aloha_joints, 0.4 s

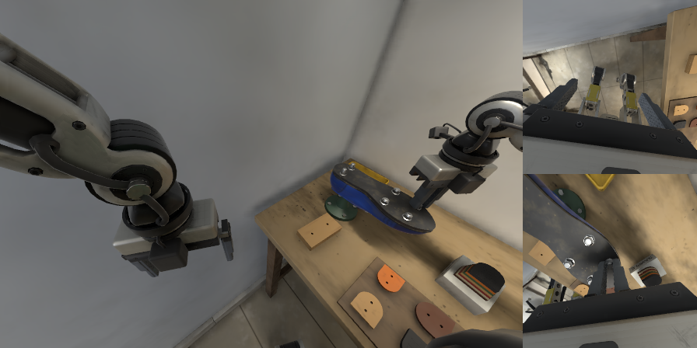R joints 123 99 -119 119 -92 96 -150, 304 -432 164, -1 0 -100, -14 -99 0, 13. L joints 153 3 -139 133 -37 33 -111, 271 68 182, 0 0 -100, 0 -100 0, 110. Torso joints 412. Base. Camera 122 -18 492, 72 -15 -67, -21 -98 0
[2.668, 0.045, -2.431, 2.322, -0.649, 0.573, -1.932, 1.00, 2.155, 1.723, -2.074, 2.083, -1.609, 1.683, -2.619, 0.12, 0.412, 0.000, 0.000, 0.000]

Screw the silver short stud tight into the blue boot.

[2.668, 0.045, -2.430, 2.322, -0.649, 0.573, -1.932, 1.00, 2.117, 1.721, -2.041, 2.082, -1.603, 1.677, -2.190, 0.00, 0.412, 0.000, 0.000, 0.000]
